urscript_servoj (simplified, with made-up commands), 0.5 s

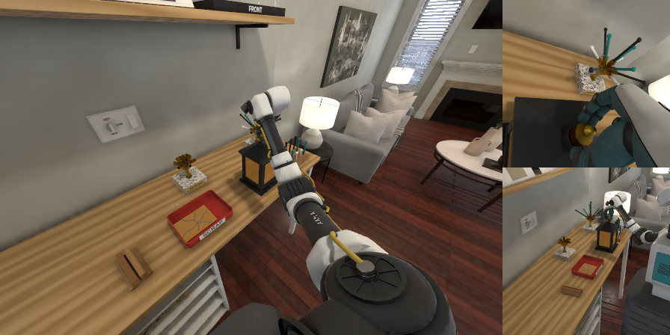R joints 52 33 82 17 -99 13, 565 -500 259, -1 -1 -100, 90 -43 0, 32, tips 15 23 124, 24 70 125, 6 71 125, -10 40 64, -22 40 57. Torso joints 410. Base. Head -37 38. Camera 64 -58 625, 62 -47 -62, -61 -80 0
servoj([0.9098, 0.5821, 1.4236, 0.2914, -1.7267, 0.2259])
rq_move(169)
set_thumb([0.015, 0.023, 0.124])
set_index([0.024, 0.070, 0.125])
set_middle([0.006, 0.071, 0.125])
set_ring([-0.010, 0.040, 0.064])
set_little([-0.022, 0.040, 0.057])
set_torso([0.410])
set_base([0.000, 0.000, 0.0000])
set_head([-0.6500, 0.6642])

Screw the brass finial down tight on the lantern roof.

servoj([1.1078, 0.6916, 1.0819, 0.8693, -1.7709, -0.6773])
set_ring([-0.010, 0.040, 0.066])
set_little([-0.022, 0.040, 0.059])
set_base([0.000, 0.000, 0.0001])
